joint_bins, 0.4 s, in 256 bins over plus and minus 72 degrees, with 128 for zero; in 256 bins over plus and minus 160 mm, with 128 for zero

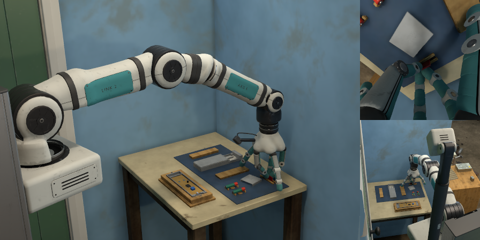R joints 11 77 44 0 59 4, 772 -133 22, 1 0 -100, 97 -26 1, 2, tips 0 -7 146, 100 -32 140, 6 8 147, -6 8 147, -99 -32 140. Torso joints 740. Camera -486 -1097 828, 63 69 -36, 72 -69 -4

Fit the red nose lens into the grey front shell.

128 115 145 128 117 135 0 128 128 128 124 129 130 128 128 128 128 128 128 133 130 131 128
